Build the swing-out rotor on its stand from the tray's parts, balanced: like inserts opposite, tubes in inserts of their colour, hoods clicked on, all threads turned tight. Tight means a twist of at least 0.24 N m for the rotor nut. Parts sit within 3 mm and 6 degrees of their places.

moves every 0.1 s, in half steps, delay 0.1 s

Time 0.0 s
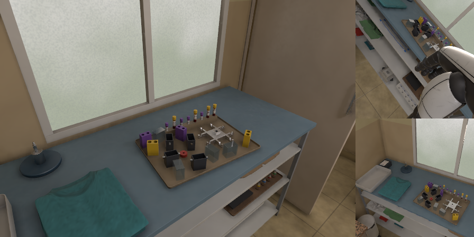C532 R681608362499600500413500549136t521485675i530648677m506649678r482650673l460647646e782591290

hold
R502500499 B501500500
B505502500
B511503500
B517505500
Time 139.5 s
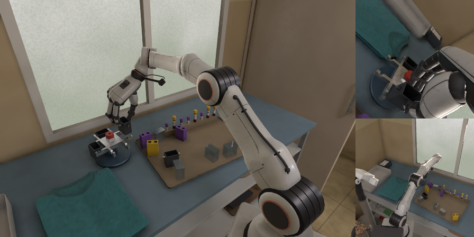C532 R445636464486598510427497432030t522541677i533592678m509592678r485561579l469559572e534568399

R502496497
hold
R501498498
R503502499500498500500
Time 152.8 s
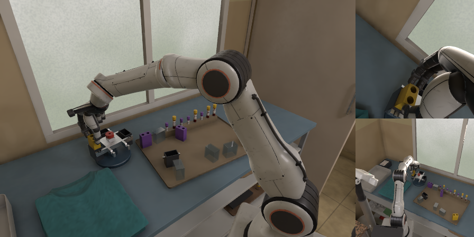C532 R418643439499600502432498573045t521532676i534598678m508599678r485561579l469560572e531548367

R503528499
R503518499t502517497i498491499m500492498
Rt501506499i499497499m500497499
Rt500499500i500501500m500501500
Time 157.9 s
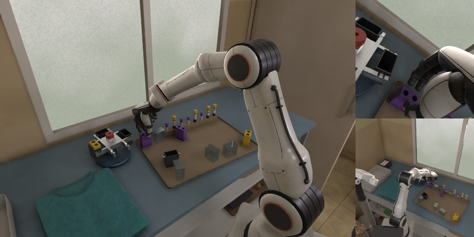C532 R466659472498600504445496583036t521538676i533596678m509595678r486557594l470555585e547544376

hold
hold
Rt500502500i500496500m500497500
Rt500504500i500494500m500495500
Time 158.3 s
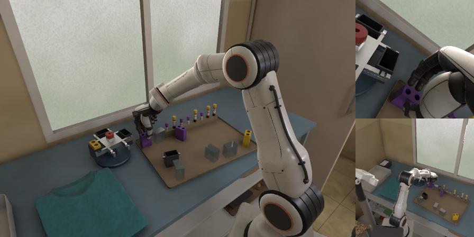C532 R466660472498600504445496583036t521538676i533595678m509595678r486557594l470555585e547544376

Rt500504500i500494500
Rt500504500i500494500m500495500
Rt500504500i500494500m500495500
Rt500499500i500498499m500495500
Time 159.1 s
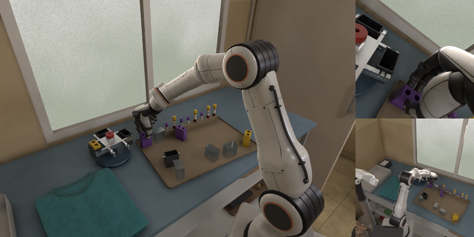C532 R466660472498600504445496583024t521542676i534587678m509588677r486558592l470556583e547544376

Ri498489497r500500496l501501496
Rm499490496r500500496
Rr500501496l501501497
Rr500501496l500501497
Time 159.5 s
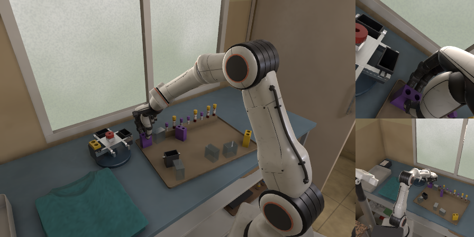C532 R466660472498600504445496583023t521543676i533587678m509588677r486558586l470557578e547544376

hold
R503494499t503521494r499501496l500501497
R503482499
R501466498r499501497l500501497
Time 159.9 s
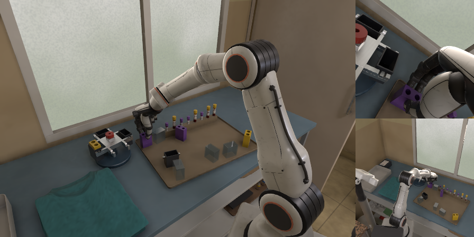C532 R466659472498600504445496583023t521543676i533587678m509588677r486559582l470559574e547544375

R497438498
R489414498r500502498
R479400496500498500500
R465404492498496499500
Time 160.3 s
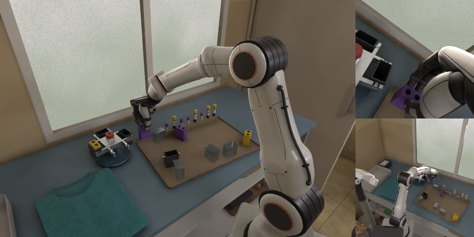C532 R465645472498600504445495583023t521543676i533587678m509588677r486560580l469559573e550542372

R445418489498494499500
R426432489500492500500
R413456488500490500500
R405478486500488500500
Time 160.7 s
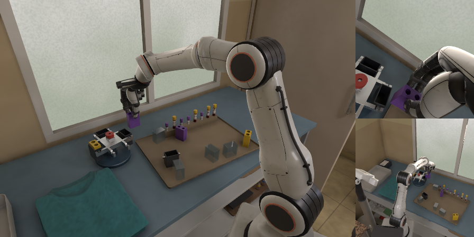C532 R451629469498600503441496580023t521543676i533587678m509588677r486560580l469559572e548542371

R402494483500488500500
R400502482502490501500
R404508485501490503500
R414512486501490503500
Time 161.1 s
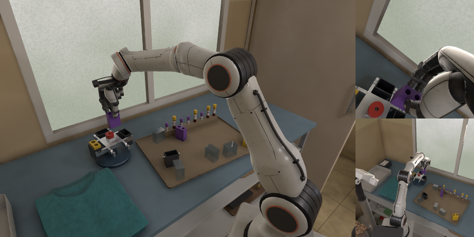C532 R430628466499600503434497575023t521543676i533587678m509588677r486560580l469559572e536549375

R438516490
R467518493501496503500
R488510497
hold
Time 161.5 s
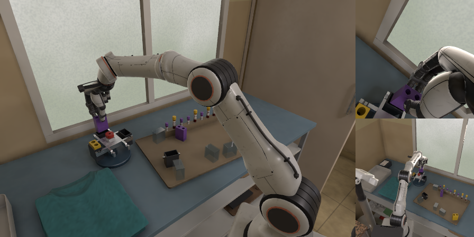C532 R418632464499600503431497572023t521543676i533587678m509588677r486560580l469559572e527557379

hold
hold
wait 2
R503498502
hold
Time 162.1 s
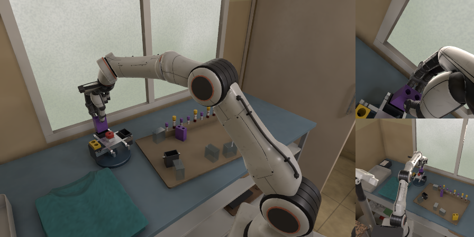C532 R418632464498600503431497572023t521543676i533587678m509588677r486560580l469559572e527557379

hold
hold
R501500498
R501502498498500503500
R503506499496500502500
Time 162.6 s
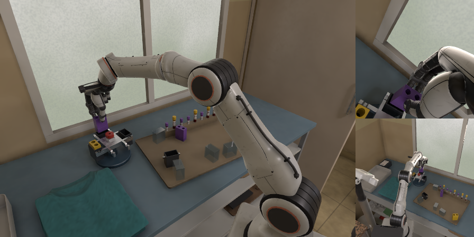C532 R418632464498600503431496572023t521543676i533587678m509588677r486560580l469559572e527557379

R504508500
R501510498
R501510498
R501510498
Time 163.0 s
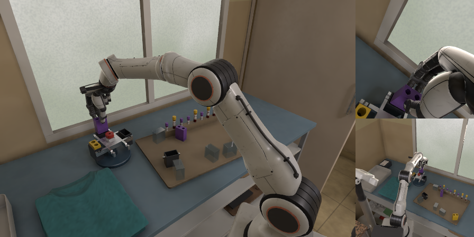C532 R418635464497600501431497572023t521543676i533587678m509588677r486560580l469559572e527557379

R503508499
hold
hold
hold
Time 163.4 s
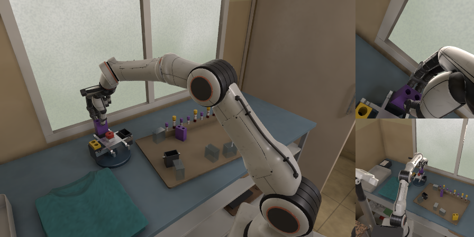C532 R418636464497600501431497572023t521543676i533587678m509588677r486560580l469559572e527557380

R501504498
R501512498
R503526499
R503534499
R503540499
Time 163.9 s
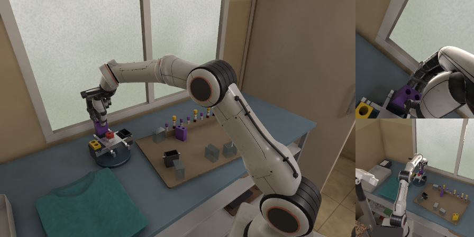C532 R418640464497600501431497572023t521543676i533587678m509588677r486560580l469559572e526558380

R503536499
R503526499
R503516499t502516496i499491498m500493498
Rt501505499i500497499m500498499
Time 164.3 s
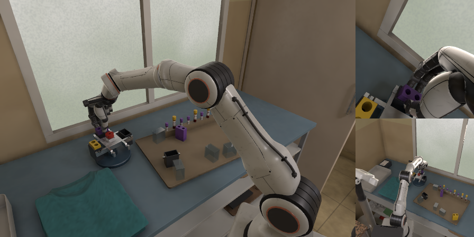C532 R418648464497600501431497572023t521543676i533587678m509588677r486560580l469559572e525559381

Rt500499500i500501500m500501500
R501498498t500499500
Rt500499500i500502500m500502500
Rt500498500i500502500m500502500
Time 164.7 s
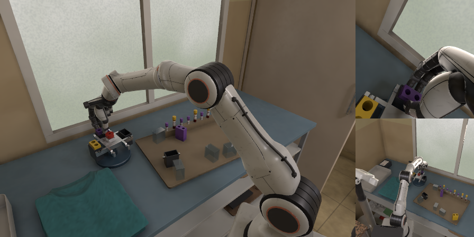C532 R418649464497600501431497572027t521541676i534589678m509589678r486560580l469559572e525560381

Ri500502500
hold
Ri500503500m500502500r500499502l500499502
Rt500501500r500496505l500499504
Rm500502500r500498508l500498505
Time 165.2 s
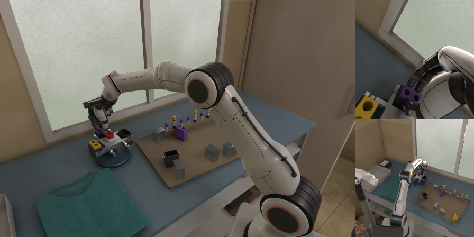C532 R418649464497600501431497572031t521539676i534592678m509592678r486560581l469559573e525560381

Rr500499505l501497508
Rr500500504l501498506
R503496499r500500503l501499505
R503482499r500500503
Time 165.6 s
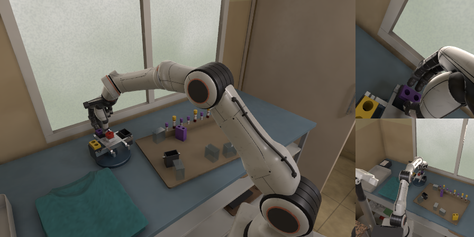C532 R418649464497600501431497572032t521540676i534594678m509593678r486557588l469556581e525559381

R509466501r500500503l501500502
R529444502500498500500t500499500r500500503
R556432502500496500500t500497500i500502499m500502500r500500503
R581442503500494500500l500500501
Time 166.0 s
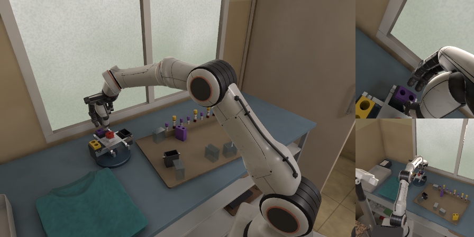C532 R422640465497600502430497571032t521540676i534594678m509593678r486557592l470556584e531554379

R598464505500494500500i500502500
R607484506498494499500
R613494504498492499500
R612502506498492499500
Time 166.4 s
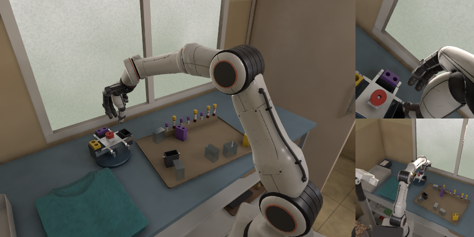C532 R440634466496600502427496569037t521537676i534596678m509595678r486557593l470556585e541546375

R612508506498494499500
R613510504497494498500
R613508504497492498500
R612508506499492497500
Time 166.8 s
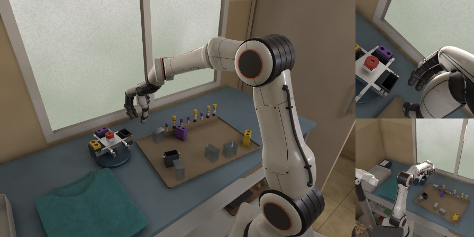C532 R463635467496600502424495565037t521537676i534596678m509595678r486557593l470556585e554540370

R610508505499492497500
R610510505498494499500
R613508507498494499500
R610508505498492499500
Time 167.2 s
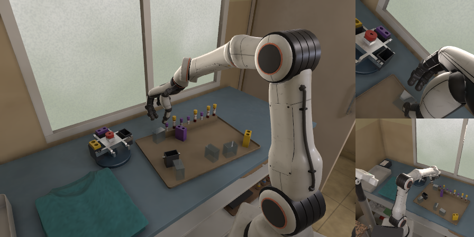C532 R487637469496600502420495560037t521537676i534596678m509595678r486557593l470556585e563536366

R610510505499492497500
R612510506498492496500
R610510505497494498500
R610510505498494499500
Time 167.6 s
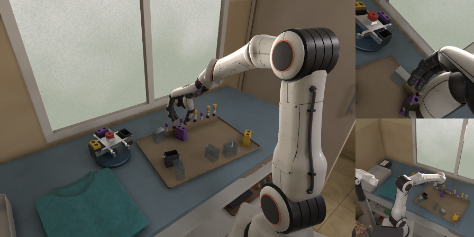C532 R511639471496600502417495555037t521537676i534596678m509595678r486557593l470556585e569535364

R611510503499492497500
R610508505499492497500
R612510506497494498500
R612510506497494498500
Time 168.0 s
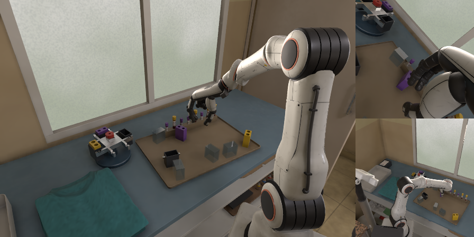C532 R537641472495600503414495550037t521537676i534596678m509595678r486557593l470556585e575535365

R612510506499492497500
R609510507499492497500
R607510506497492498500
R612510506497494498500
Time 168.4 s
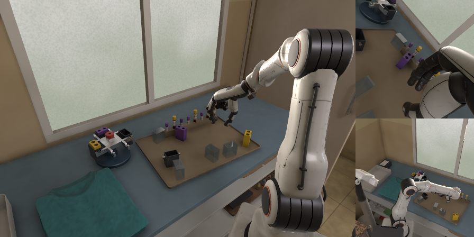C532 R558642474495600503412494546037t521537676i534596678m509595678r486557593l470556585e580536369

R609512507499494497500
R605516506499494497500
R597520504498494499500
R569522503498494499500
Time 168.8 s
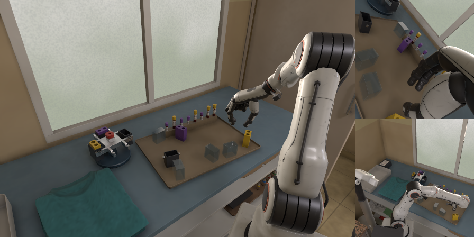C532 R584646475495600503409495541037t521537676i534596678m509595678r486557593l470556585e589541377

R539522501
R514514500
hold
R500498500499500497500
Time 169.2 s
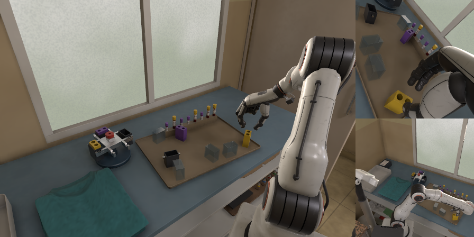C532 R592649476495600502408495539037t521537676i534596678m509595678r486557593l470556585e592543380

R498498499
R498500499
R498508499
R498518499
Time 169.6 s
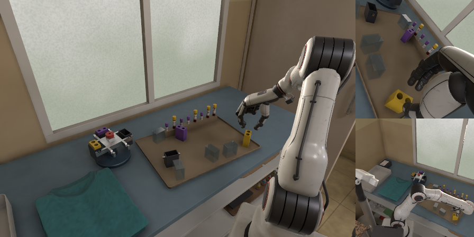C532 R592649476496600502408496539037t521537676i534596678m509595678r486557593l470556585e592543380

R499534497
R499544497
R500538500
R498526499
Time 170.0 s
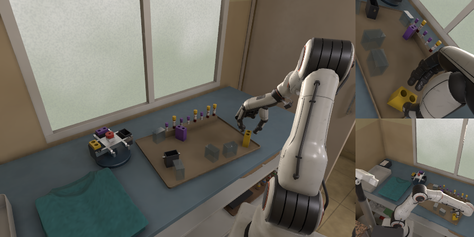C532 R592657476496600501408496539037t521537676i534596678m509595678r486557593l470556585e593545384

R499510497
hold
hold
Rt500502500i500497500m500498500
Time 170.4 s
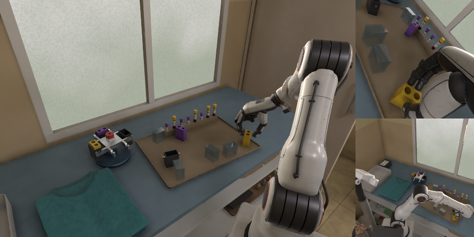C532 R592660476496600502408496540037t521537676i534596678m509595678r486557593l470556585e593545384

Rt500505500i500495500m500495500
Ri500495500
Rt500504500i500494500m500495500
Rt500503500i500494500m500495500
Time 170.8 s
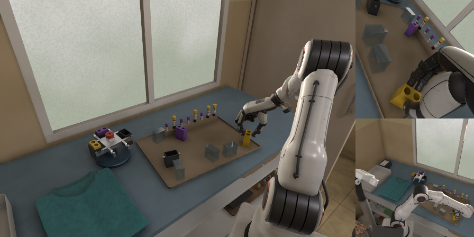C532 R592660476496600502408496540028t521541676i534591678m509591678r486557593l470556585e593545384

Rt500499500i500494500m500499500
Rt501507499i499497499m500498499r500500499l500500499
Rt502516495i499495497m500495497r500500496l501500496
Rt503524493i498492496m500491496
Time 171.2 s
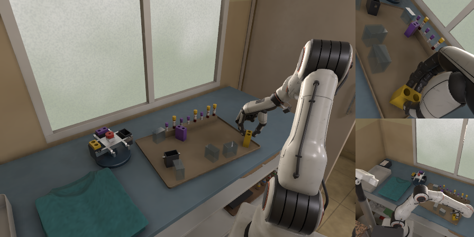C532 R592660476496600502408496540025t521541677i534588678m509589678r486557593l470556584e593545384

Rt502521493r500500496l501501496
R498498499t502520494i498488497m499490496r500500496l501501496
Rr500500496
Rr500501496l500501497
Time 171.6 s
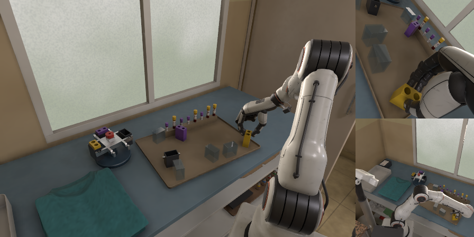C532 R592660476496600502408496540023t522544676i533589678m509589677r486557587l470557578e593545384

Rt501520494r500501496l500501497
hold
R497498498r499501496l500501497
R495498497
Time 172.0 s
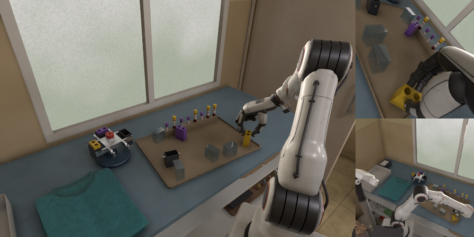C532 R592660476496600502408496540023t521544676i533588678m509589677r486558582l470558575e593545384

hold
Rr500502498l500501498
hold
hold
R492486497500502500500
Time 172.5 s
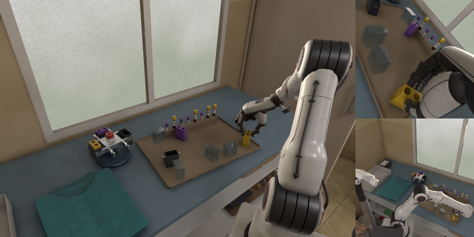C532 R591660476496600502408496540023t521544676i533588678m509589677r486560579l469560572e593545384

R480472497500506500500
R454462495500518500500
R425462491500528500500
R409466490501534498500
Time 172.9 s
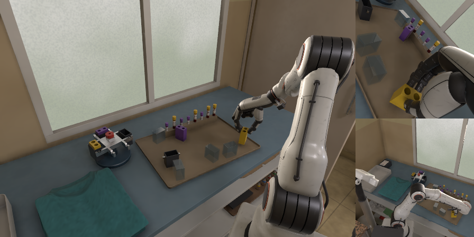C532 R582653475496600502414496551023t521544676i533588678m509589677r486560579l469560572e587540376

R407474491501536498500
R402478491502536501500
R402480491502536501500
R403480489503536499500
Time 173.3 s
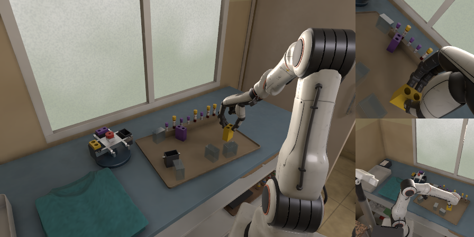C532 R564649474497600502428496570023t521544676i533588678m509589677r486560579l469560572e581536366

R407482491503536499500
R418482491503532499500
R429486493502526501500
R436486493502524501500
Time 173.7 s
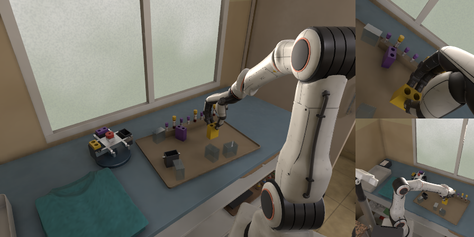C532 R544645472498600503450497587023t521544676i533588678m509589677r486560579l469560572e574533354

R444488496502520501500
R449488494502518501500
R451490495502516501500
R451490495500516500500
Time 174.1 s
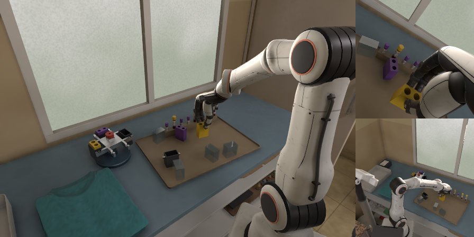C532 R534644471498600503462496592023t521544676i533588678m509589677r486560579l469560572e573532352

R453490496500518500500
R451490495502518501500
R454490495502518501500
R451490495500520500500
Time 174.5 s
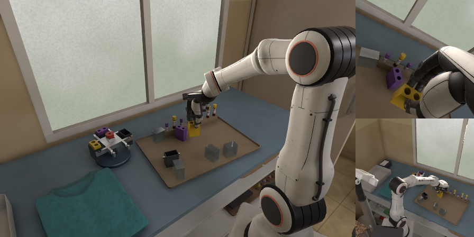C532 R523642470499600504474496597023t521544676i533588678m509589677r486560579l469560572e571532352

R439488495500522500500
R429486493500526500500
R420484492501532498500
R410482493501536498500
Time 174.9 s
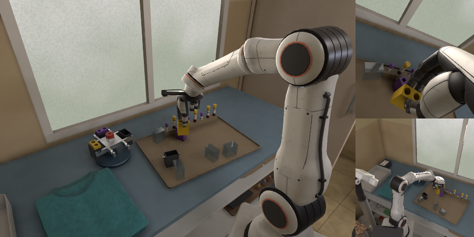C532 R507639469500600504496496600023t521544676i533588678m509589677r486560579l469560572e566533355

R405482493500536500500
R405484493500536500500
R405484493500536500500
R405484493500534500500
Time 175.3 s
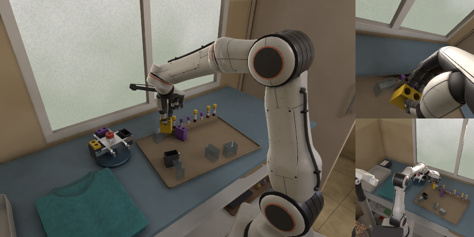C532 R489636468501600504521496598023t521544676i533588678m509589677r486560579l469560572e556536361

R404482492500534500500
R407482491498536499500
R410484493497534501500
R414488494499532502500
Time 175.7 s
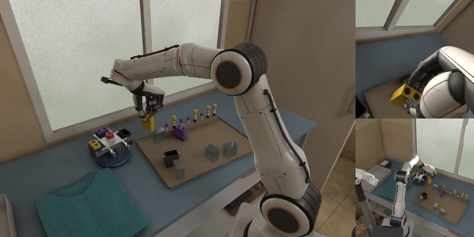C532 R466632466502600504549496587023t521544676i533588678m509589677r486560579l469560572e534548371

R422490493500530500500
R435494495498524499500
R444496496497520501500
R450498497499518502500
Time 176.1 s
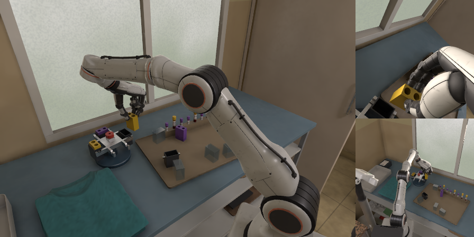C532 R451630465503600503566496575023t521544676i533588678m509589677r486560579l469560572e518564378

R460506496499514502500
R473514497499510502500
R488510500
hold
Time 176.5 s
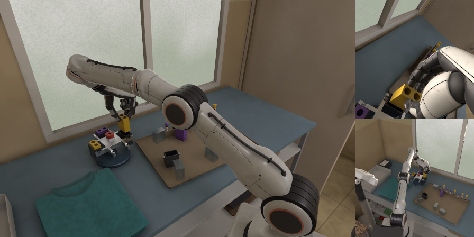C532 R444632464503600503572496569023t521544676i533588678m509589677r486560579l469560572e511575381

R504496500500500500500
hold
hold
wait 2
R504498500
